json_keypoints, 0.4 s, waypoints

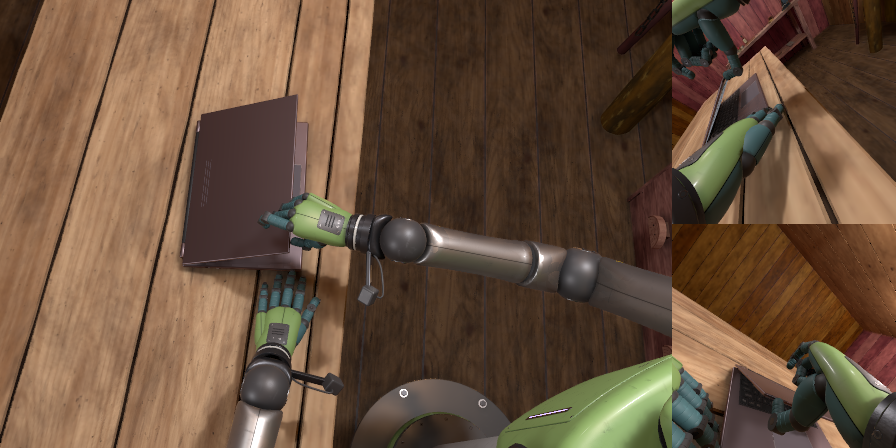R 550 233 960, 43 48 -77, 51 58 64, 31, tips 16 16 109, 15 80 112, 6 44 74, -10 40 66, -21 39 60. L 412 276 821, 9 -8 -99, -84 53 -12, 30, tips 56 -104 75, 27 -144 97, 6 -154 101, -18 -145 98, -40 -123 85. Camera 197 355 1917, 32 -21 -92, -44 -89 5
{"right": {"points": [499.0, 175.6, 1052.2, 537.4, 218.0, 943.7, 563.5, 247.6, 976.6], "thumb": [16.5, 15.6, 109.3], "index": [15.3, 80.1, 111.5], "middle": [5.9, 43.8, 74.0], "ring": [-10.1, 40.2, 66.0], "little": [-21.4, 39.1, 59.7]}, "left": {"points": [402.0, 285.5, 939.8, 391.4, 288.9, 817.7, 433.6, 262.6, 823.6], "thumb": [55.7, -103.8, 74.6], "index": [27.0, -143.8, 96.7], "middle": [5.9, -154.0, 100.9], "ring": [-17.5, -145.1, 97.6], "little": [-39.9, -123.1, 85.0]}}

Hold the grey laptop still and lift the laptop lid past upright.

{"right": {"points": [498.2, 122.9, 1060.2, 511.6, 138.0, 934.3, 560.7, 195.7, 976.2], "thumb": [15.8, -10.5, 123.1], "index": [15.6, 102.5, 124.6], "middle": [6.0, 43.9, 74.5], "ring": [-10.1, 40.3, 66.3], "little": [-20.6, 39.0, 59.2]}, "left": {"points": [402.6, 283.0, 933.7, 393.4, 285.3, 812.8, 422.7, 266.6, 815.2], "thumb": [55.7, -103.6, 74.7], "index": [27.4, -144.0, 96.4], "middle": [11.1, -139.1, 115.2], "ring": [-17.5, -144.3, 97.6], "little": [-39.8, -124.0, 84.1]}}
